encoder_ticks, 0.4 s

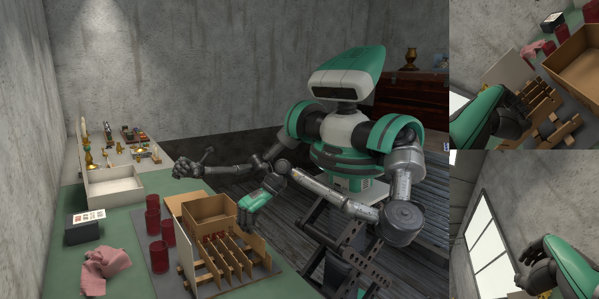R joints 31 30 -11 84 141 -41 -36, 608 -166 271, 18 98 1, 79 -15 60, 22, tips 15 28 124, 21 65 126, 4 66 125, -12 66 122, -27 68 109. L joints 61 35 -61 115 31 -84 55, 510 41 129, 8 -1 -100, -98 20 -8, 0, tips 16 -39 124, 21 -54 126, 4 -51 125, -13 -48 122, -28 -49 109. Torso joints 250. Base. Camera 975 748 651, -46 -84 -29, -87 49 -2
2399,2392,1923,2998,3655,1580,1641,22,15,28,124,21,65,126,4,66,125,-12,66,122,-27,68,109,2744,2441,1349,3360,2399,1094,2669,0,16,-39,124,21,-54,126,4,-51,125,-13,-48,122,-28,-49,109,250,0,0,2048

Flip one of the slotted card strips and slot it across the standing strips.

2398,2392,1923,2999,3655,1580,1642,22,15,28,125,21,65,126,4,66,125,-12,66,122,-27,68,109,2743,2459,1452,3373,2497,1174,2647,0,16,-49,120,21,-47,123,4,-49,124,-12,-47,121,-28,-49,109,250,0,0,2048
